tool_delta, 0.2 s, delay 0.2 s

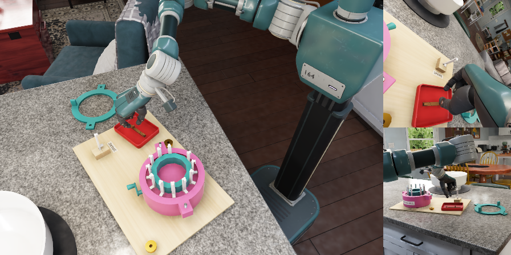R -182 636 580, -8 98 20, -92 0 -39, 6, tips 15 31 124, 15 62 126, 6 43 74, -10 40 66, -22 40 59. Base. Camera 721, 0 75 66, 100 1 0

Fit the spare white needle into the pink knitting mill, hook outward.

R498513492503524528499t500500500i500500500m500500500r500500500l501500499 B500500500
